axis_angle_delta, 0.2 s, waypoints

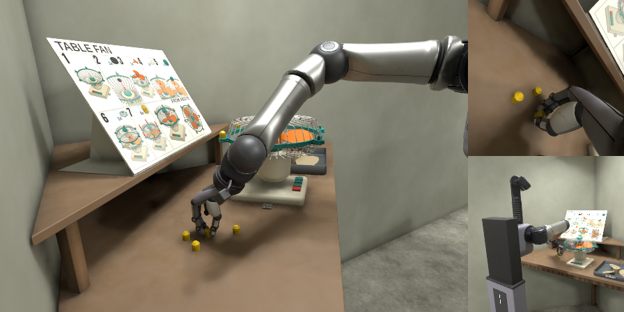R 582 24 775, -1 0 -100, 97 -26 -1, 8, tips 13 29 104, 20 49 105, 4 49 105, -9 34 50. Base. Camera 349 541 1096, 30 -92 -27, -95 -30 -4

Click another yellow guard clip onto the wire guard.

position: 0.1 0.0 3.3; rotation: 0.00 -0.88 0.47 0.2; gripper: 0.0; thumb: 0.0 1.0 -0.3; index: -0.1 -0.6 -0.3; middle: 0.0 -0.5 -0.3; ring: 0.0 0.2 -0.3
base: 0.0 0.0 0.0
